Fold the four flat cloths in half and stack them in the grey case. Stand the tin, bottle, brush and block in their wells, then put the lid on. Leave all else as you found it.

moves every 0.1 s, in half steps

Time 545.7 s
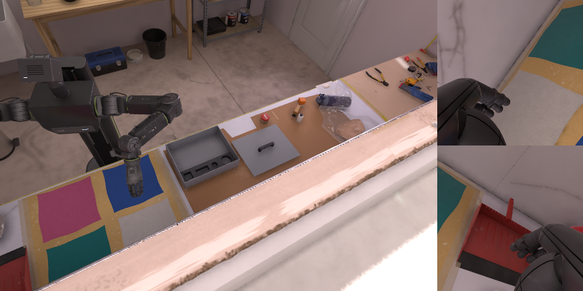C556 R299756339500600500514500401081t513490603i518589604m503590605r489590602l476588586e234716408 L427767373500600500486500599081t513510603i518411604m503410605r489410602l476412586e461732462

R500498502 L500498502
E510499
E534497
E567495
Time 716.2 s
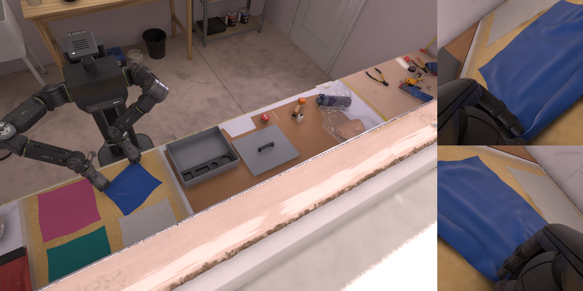C556 R382808392504600506584500445000t513532605i518546606m503543606r490543602l477548592e291736411 L408809425495600494423500564002t513471604i518457605m503457605r489454602l477452592e443718471

Rt500506500i500494499m500495499r500495500l500495500 Lt500495500i500504499m500505500r500505500l500505500
Rt500507499i500493498l500495500 Lt500494500m500505500r500506500l500505500
Rt500508499i500497499l500495500 Lt500493500r500505500l500505500
Rt501514495i499493497m501494497 Lt500491497m500503498
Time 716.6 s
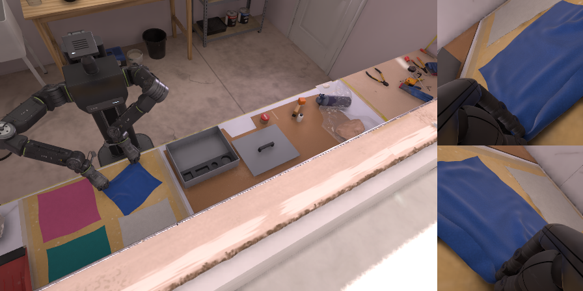C556 R381808392504600506584500445000t513533606i518543606m503541606r490538602l476541592e291735411 L408808425496600494423500564000t512470606i518459605m503460607r489461603l476459592e443718471

Rt502523491i498487495m501492496 Lt501482493i498509496m501506496
Rt503529487i498485493m502491495 Lt503474488i498513494m501509495
Rt503529488 Lt503473488i498514494
Rm501491495
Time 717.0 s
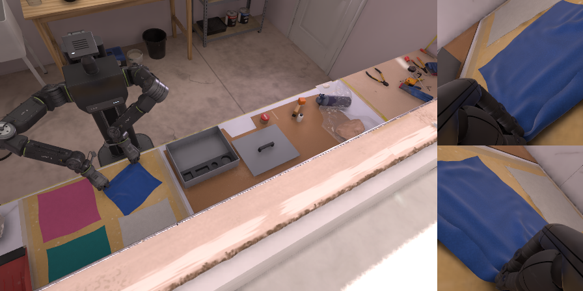C556 R382808392504600506584500445000t513537605i517540605m507543608r490538602l476540592e291736411 L408809425495600494423500564000t513470605i517459605m505460606r489462602l476460592e443718471

hold
hold
Ri499487494
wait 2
R501496503 L502496501
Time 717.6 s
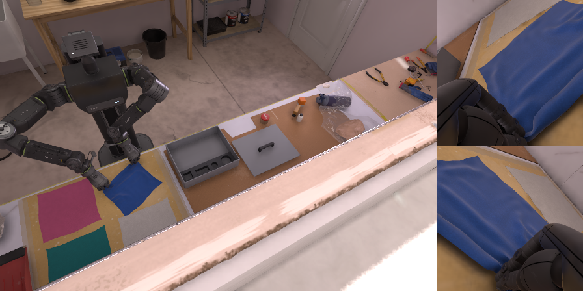C556 R382808392504600506584500445000t513537605i518541605m507543608r490538602l476540592e291736411 L408809425495600494423500564000t513470606i518460605m505460606r489462602l476460592e443718471

R501490503500502500500 L504488500500502500500
R502482501500504500500 L506482496500506500500
R504476500 L508476497500508500500
R504474500500506500500 L509474496500508500500
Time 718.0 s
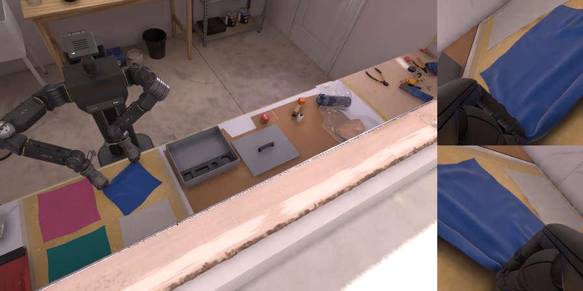C556 R382806392504600506583500444000t513537605i518541605m507543608r490538602l476540592e291735412 L408806424495600495425500566000t513470606i518460605m505460606r489462602l476460592e444717473

R504472500 L511472496500508500500
R504472500500506500500 L512472495500508500500
R504474500500506500500 L511472496500508500500
R504478500 L509476496
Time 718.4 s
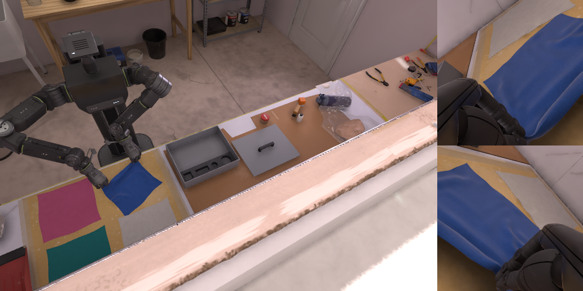C556 R383802391504600506581500441000t513537605i518541605m507543608r490538602l476540592e291733412 L410801423495600495428500570000t513470606i518460605m505460606r489462602l476460592e447714476

R504482500500504500500 L508480497500504500500
R504486502
Re506490501
R501496503 Le496492503
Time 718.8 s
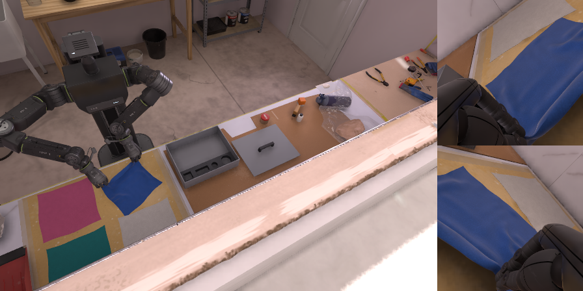C556 R383800391504600506580500440000t513537605i518541605m507543608r490538602l476540592e291732412 L411800423495600495429500570000t513470606i518460605m505460606r489462602l476460592e448713477

hold
hold
L499498502
hold
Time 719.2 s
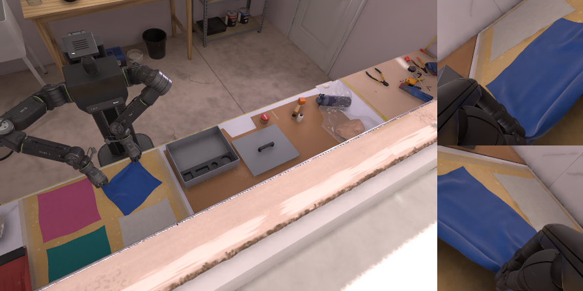C556 R383800391504600506580500440000t513537605i518541605m507543608r490538602l476540592e292731412 L411800423495600495429500571000t513470606i518460605m505460606r489462602l476460592e447712478

R502496501 L502496501500502500500
R502492501500502500500 L504492500
R504486500499504502500 L508486497500504500500
R507478499497506501500 L510480494500504500500
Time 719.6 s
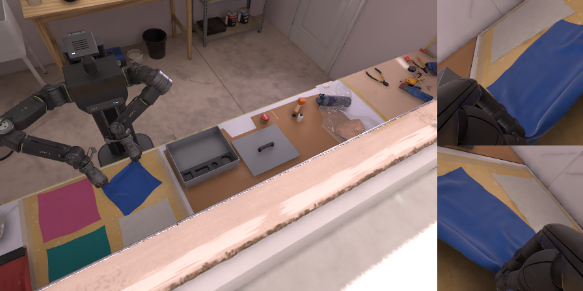C556 R383798391504600506579500439000t513537605i518541605m507543608r490538602l476540592e292730412 L412798422495600495430500572000t513470606i518460605m505460606r489462602l476460592e447712478

R511470496497508501500 L514474489500506500500
R512464495497510501500 L518468487500508500500
R514458494499510502500 L523460485501510498500
R517450493499512502500 L526452484501510498500
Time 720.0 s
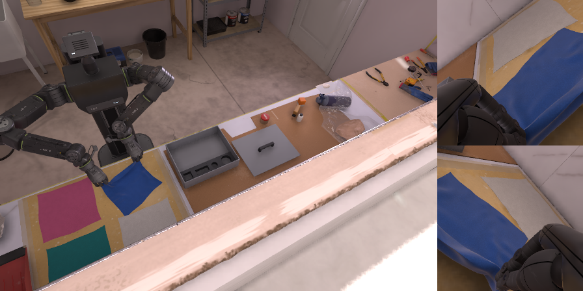C556 R385793390504600504576500435000t513537605i518541605m507543608r490538602l476540592e293728413 L415793420495600496433500575000t513468605i518462604m505460606r489462602l476460592e450710481

R517444493499514502500 L527448482501510498500
R517442493498514499500e520468505 L528444480500512500500
R518440496498514499500 L528444480500512500500
R515440497500514500500 L527442482498512499500
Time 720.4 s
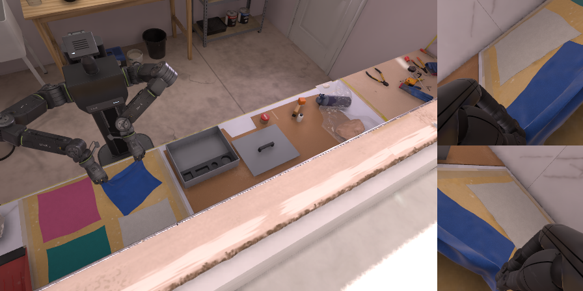C556 R388783388504600503570500429000t513537605i518541605m507543608r490538602l476540592e296723414 L419784416495600497439500579000t513468605i518462604m505460606r489462602l476460592e453707487

R514438498499514502500 L526442484498512499500e512484529
R513438500499514502500 L528442485500512500500e512486529
R513438500500514500500 L528440485500514500500e512488529
R513438500500514500500 L528440485500514500500
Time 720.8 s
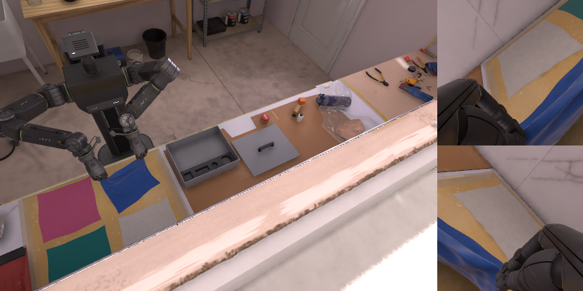C556 R390775388504600503565500424000t513537605i518541605m507543608r490538602l476540592e299718415 L423776414495600497444500583000t513468605i518462604m505460606r489462602l476460592e455705492

R513438502500514500500 L525440486498514499500
R513438502500514500500 L525440486498514499500
R512438504498512499500 L522438487500514500500
R512438504498512499500 L522438488500512500500
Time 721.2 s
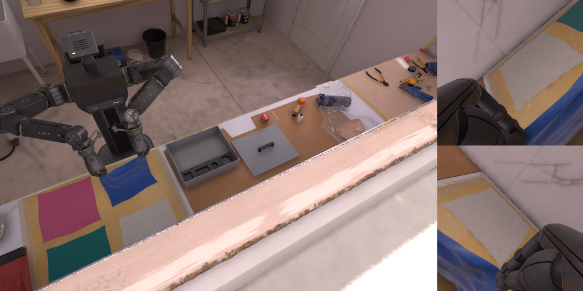C556 R393763387504600503558500419000t513537605i518541605m507543608r490538602l476540592e302714417 L428765411495600497451500587000t513468605i518462604m505460606r489462602l476460592e457704496

R510436503500510500500e520470514 L521436490500510500500
R510438503500508500500 L518436491498508499500
R508438502500506500500 L517436493500508500500e499490511
R508438502500506500500 L514436494500508500500e497490510
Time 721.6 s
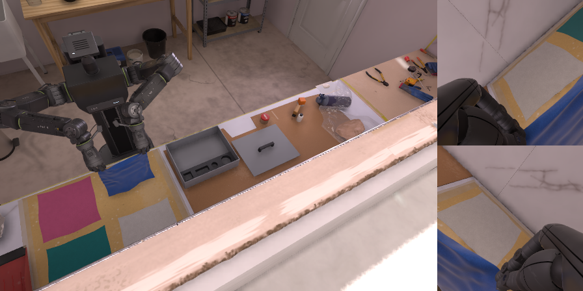C556 R394753387504600503555500416000t513537605i518541605m507543608r490538602l476540592e304709419 L431754409495600498456500590000t513468605i518462604m505460606r489462602l476460592e458703498

R508436502 L514436494e495490506
R508436502500506500500 L512436495500506500500e496492504
R507438504 L511434496e494492504
R505438503498504499500 L511434496498504499500e493492501
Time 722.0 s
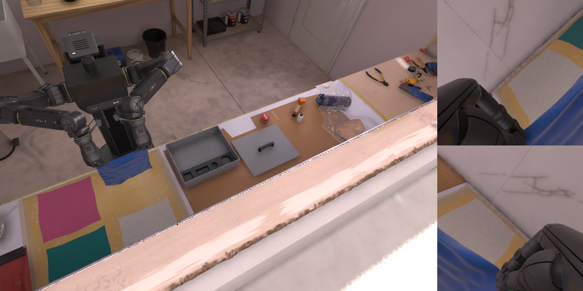C556 R396743387504600503552500415000t513537605i518541605m507543608r490538602l476540592e307705421 L433744408495600498459500591000t513468605i518462604m505460606r489462602l476460592e457701500

R505442503 L508438497e491492500
R504446502 L505442498500502500500e490490497
R504452502500502500500 L504450500500502500500e490492497
R504458502e516482513 L504456500e490492497
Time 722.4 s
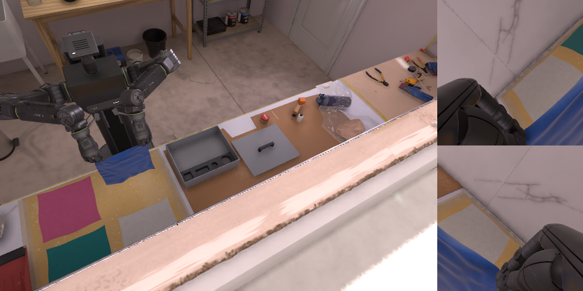C556 R397734387505600502551500414000t513537605i518541605m507543608r490538602l476540592e309703423 L435735407495600498460500592000t513468605i518462604m505460606r489462602l476460592e456699500

R503468504e515480514 L502464501
R501474503e511480514 L502472501
R499480502e508486511 L499480502
L499488502
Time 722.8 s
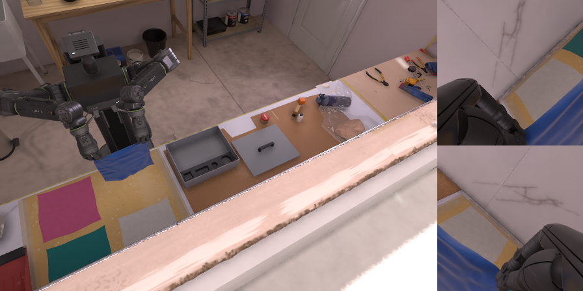C556 R397730387504600503551500414000t513537605i518541605m507543608r490538602l476540592e310699425 L435730407495600498460500592000t513468605i518462604m505460606r489462602l476460592e455698500

hold
hold
hold
hold
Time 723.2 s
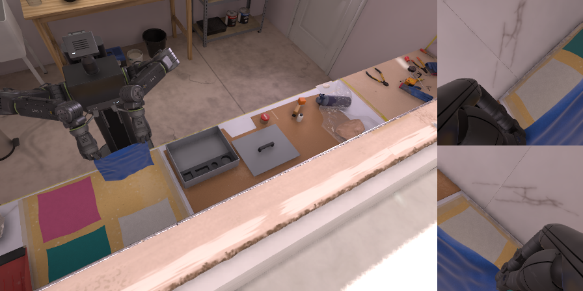C556 R397730387505600502551500414000t513537605i518541605m507543608r490538602l476540592e310699426 L435730407495600498460500592000t513468605i518462604m505460606r489462602l476460592e455698500

hold
hold
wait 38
B500501500
B501506500
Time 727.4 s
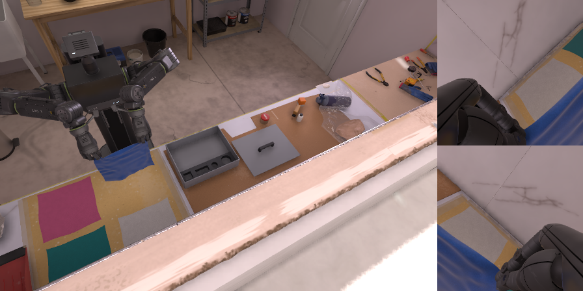C556 R397730387505600502551500414000t513537605i518541605m507543608r490538602l476540592e310699426 L435730407495600498460500592000t513467605i518462604m505460606r489462602l476460592e455698500

B501515500
B502525501
B503535502
B504544502
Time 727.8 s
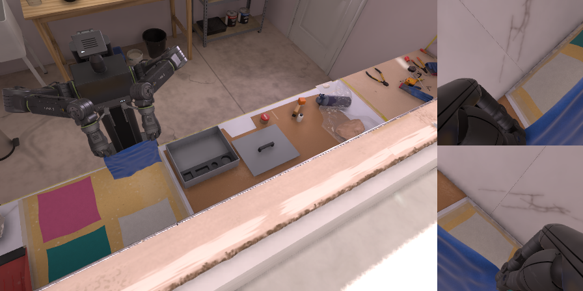C556 R406730391505600503551500414000t513537605i518541605m507543608r490538602l476540592e320699430 L444730411495600498460500592000t513467605i518462604m505460606r489462602l476460592e464698504

B505551501
B505556501
B505560502
B505564502
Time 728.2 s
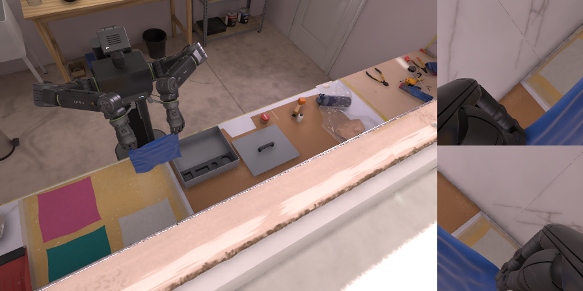C556 R433730402505600503552500414000t513537605i518541605m507543608r490538602l476540592e343699438 L471730421495600498459500591000t513467605i518462604m505460606r489462602l476460592e487698513

B506565502
B506565502
R501500503 B506563503
B505559502
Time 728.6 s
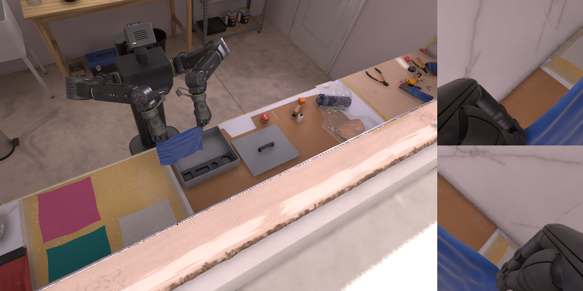C556 R461730413504600502552500415000t513537605i518541605m507543608r490538602l476540592e370699449 L499730433495600498459500591000t513467605i518462604m505460606r489462602l476460592e513698525

B504553502
B504547501
B504539501
B503530501
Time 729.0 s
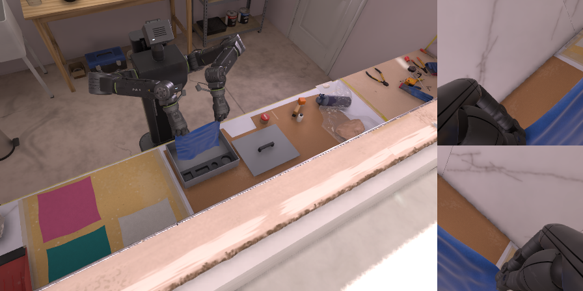C556 R480730421504600502553500415000t513537605i518541605m507543608r490538602l476540592e390699457 L517730441495600498458500591000t513467605i518462604m505460606r489462602l476460592e533698533

B502520501
B501510500
hold
hold
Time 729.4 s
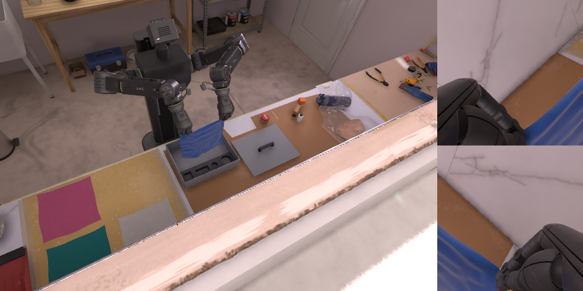C556 R483730422504600502553500415000t513537605i518541605m507543608r490538602l476540592e395699459 L521730442495600498458500591000t513467605i518462604m505460606r489462602l476460592e538698536

hold
hold
hold
hold
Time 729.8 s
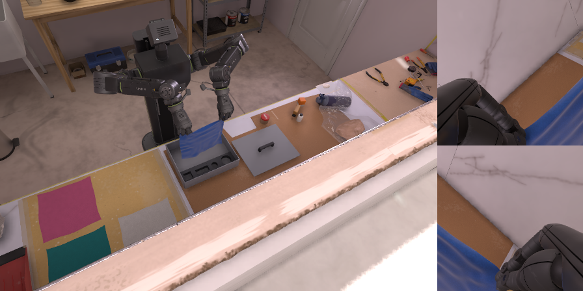C556 R483730422504600503553500415000t513537605i518541605m507543608r490538602l476540592e395699459 L521730442495600498458500591000t513467605i518462604m505460606r489462602l476460592e538698536

hold
hold
hold
hold
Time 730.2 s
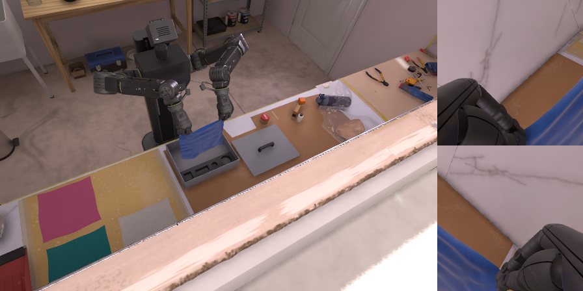C556 R482730422504600503553500415000t513537605i518541605m507543608r490538602l476540592e395699459 L520730442495600498458500591000t513467605i518462604m505460606r489462602l476460592e538698536

hold
hold
hold
hold
hold
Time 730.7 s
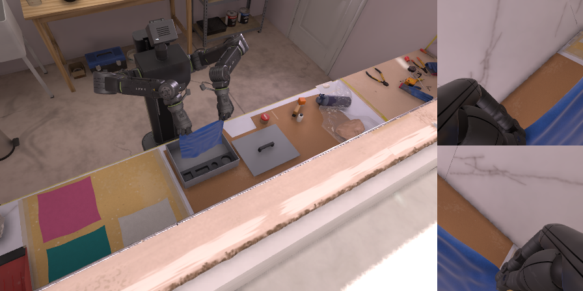C556 R483730422504600503553500415000t513537605i518541605m507543608r490538602l476540592e395699459 L520730442495600498458500591000t513467605i518462604m505460606r489462602l476460592e538698536

R498500499 L498500499
R500504496 L500502496
R505508491 L504506493
R508510489 L507510490
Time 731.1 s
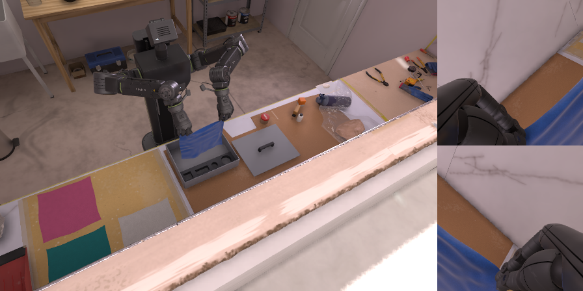C556 R483731422504600503553500415000t513537605i518541605m507543608r490538602l476540592e395699458 L520730442495600498458500591000t513467605i518462604m505460606r489462602l476460592e538698535

R511512488 L511512488
R514514487 L515514485
R515518485 L516518483
R516520483 L517522484
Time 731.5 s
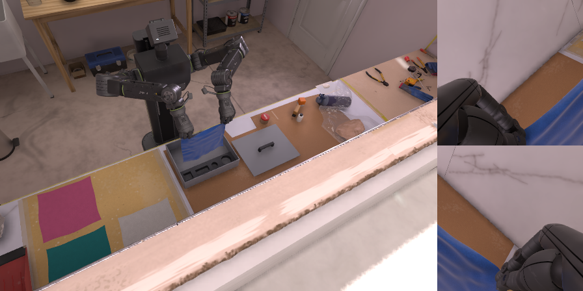C556 R485733419504600503553500415000t513537605i518541605m507543608r490538602l476540592e398701457 L522732439495600498458500591000t513467605i518462604m505460606r489462602l476460592e538700533

R516526483 L517526484
R516530483 L515528485
R512532486 L511532488
R507534490 L507536490
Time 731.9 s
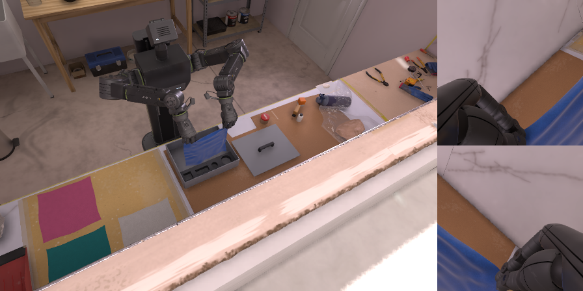C556 R488738416504600503553500415000t513537605i518541605m507543608r490538602l476540592e401703456 L525738436495600498458500591000t513467605i518462604m505460606r489462602l476460592e539703531

R505538496 L505538496
R500540500e502510492 L503540499e506510497
R499542502e501510494 L499542502
R498544504 L500544504
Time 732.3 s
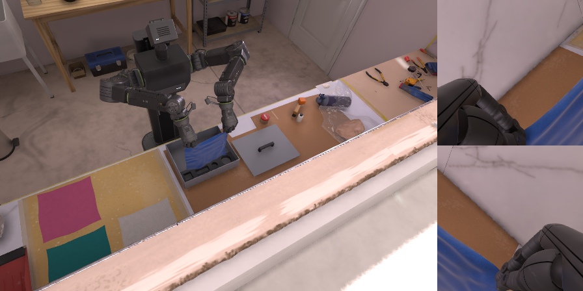C556 R489745415504600503553500415000t513537605i518541605m507543608r490538602l476540592e401705454 L526744435495600498458500591000t513467605i518462604m505460606r489462602l476460592e541704530

R498542504 L497542505
R496538507 L496538507
R492532516 L492534514
R486528526 L487528525
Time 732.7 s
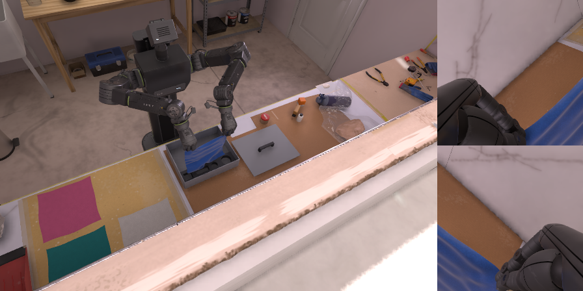C556 R488752416504600502553500415000t513537605i518541605m507543608r490538602l476540592e399707453 L526751436495600498458500591000t513467605i518462604m505460606r489462602l476460592e542706531

R481524535 L482526534
R480524537 L480524537
R480524537 L480526537
R482526534e486496501 L482526534e506496514
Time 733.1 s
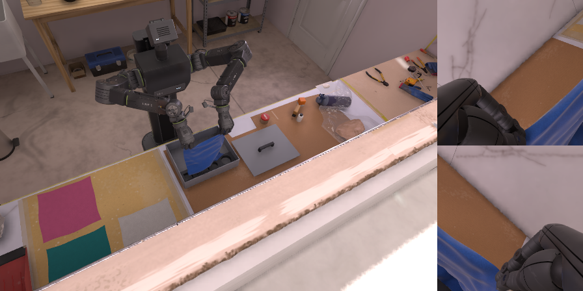C556 R485756421505600502553499415000t513537605i518541605m507543608r490538602l476540592e396707453 L523756441495600497458501591000t513467605i518462604m505460606r489462602l476460592e544706534

R483528532 L483528532
R484530530 L481528531
R482530529 L483530532
R482530529 L484530530
